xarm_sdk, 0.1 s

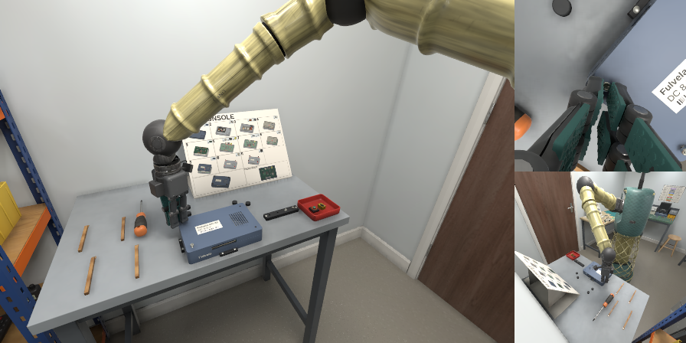R 837 -162 64, 0 0 -100, -100 1 0, 8. Base. Camera 329 110 472, 57 -70 -44, -77 -63 1
arm.set_servo_cartesian([836.8, -161.7, 64.1, 179.9, -0.1, -90.6])
arm.set_gripper_position(57)
base.move(0.0, 0.0, 0.0)

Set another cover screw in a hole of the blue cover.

arm.set_servo_cartesian([837.0, -162.0, 61.9, 180.0, -0.1, -90.6])
arm.set_gripper_position(40)
